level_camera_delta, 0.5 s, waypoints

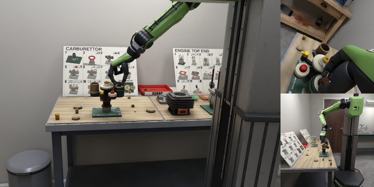R -89 269 1124, -1 100 0, -99 -1 15, 16, tips 18 29 125, 23 61 125, 7 61 124, -10 40 58. Base. Camera 414, 1 27 96, 100 -4 0

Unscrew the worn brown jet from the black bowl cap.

R502498500497614496501t499500500i500500500m500503501r500500503 B500500500
